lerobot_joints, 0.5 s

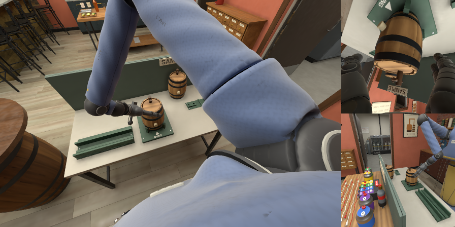R joints 110 -1 -140 115 -77 -7 160, 669 -161 232, 29 -58 -76, 80 58 -14, 152, tips 0 -102 171, 15 100 173, -15 100 172. Torso joints 881. Base. Camera 123 -38 890, 54 -31 -78, -50 -87 0
{"j1.pos": 109.6, "j2.pos": -0.8, "j3.pos": -140.3, "j4.pos": 115.4, "j5.pos": -77.2, "j6.pos": -7.2, "j7.pos": 160.5, "grip.pos": 100, "thumb_x.pos": 0.0, "thumb_y.pos": -101.6, "thumb_z.pos": 170.9, "index_x.pos": 15.2, "index_y.pos": 100.0, "index_z.pos": 172.7, "middle_x.pos": -15.2, "middle_y.pos": 100.4, "middle_z.pos": 172.1, "t1.pos": 880.8, "forward.pos": 0.0, "left.pos": 0.0, "turn_left.pos": 0.0}

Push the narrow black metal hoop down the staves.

{"j1.pos": 117.1, "j2.pos": 12.8, "j3.pos": -138.0, "j4.pos": 119.1, "j5.pos": -64.5, "j6.pos": -2.3, "j7.pos": 118.4, "grip.pos": 100, "thumb_x.pos": 0.0, "thumb_y.pos": -101.9, "thumb_z.pos": 170.7, "index_x.pos": 15.2, "index_y.pos": 100.4, "index_z.pos": 172.5, "middle_x.pos": -15.2, "middle_y.pos": 100.7, "middle_z.pos": 171.9, "t1.pos": 881.4, "forward.pos": 0.0, "left.pos": 0.1, "turn_left.pos": 0.0}
